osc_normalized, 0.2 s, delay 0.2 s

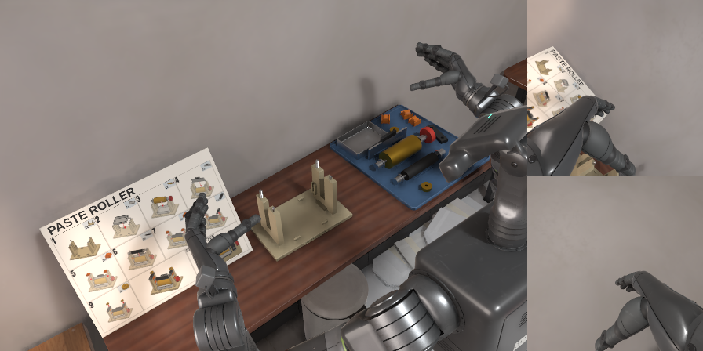R 466 -230 362, 78 63 -1, 58 -72 37, 96, tips 15 -12 123, 21 106 124, 4 106 125, -13 107 122, -28 104 102. L 355 369 359, 47 -88 7, -88 -47 -3, 96, tips 15 12 123, 21 -106 124, 4 -106 125, -13 -107 122, -28 -104 102. Base. Camera -214 563 1002, 65 -32 -69, -53 -84 -11

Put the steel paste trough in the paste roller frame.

[0.000, 0.000, 0.000, 0.000, 0.000, 0.000, -1.00, 0.000, 0.000, 0.000, 0.000, 0.000, 0.000, 0.000, 0.000, 0.000, 0.000, 0.000, 0.000, 0.000, 0.000, 0.000, 0.000, 0.000, 0.000, 0.000, 0.000, 0.000, -1.00, 0.000, 0.000, 0.000, 0.000, 0.000, 0.000, 0.000, 0.000, 0.000, 0.000, 0.000, 0.000, 0.000, 0.000, 0.000, 0.051, 0.197, -0.014]
